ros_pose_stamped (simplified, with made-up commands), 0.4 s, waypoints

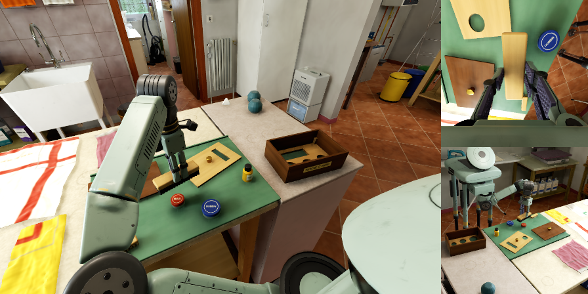R 644 120 151, 0 0 -100, -98 -19 0, 40. Base. Camera 204 181 567, 71 -34 -62, -45 -89 -3
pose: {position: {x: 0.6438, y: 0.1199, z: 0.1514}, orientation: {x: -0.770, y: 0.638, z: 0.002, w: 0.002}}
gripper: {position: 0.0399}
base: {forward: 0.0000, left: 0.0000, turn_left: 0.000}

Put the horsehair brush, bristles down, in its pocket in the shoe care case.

pose: {position: {x: 0.6402, y: -0.0323, z: 0.1555}, orientation: {x: -0.721, y: 0.693, z: -0.001, w: -0.001}}
gripper: {position: 0.0344}
base: {forward: 0.0001, left: 0.0000, turn_left: 0.000}
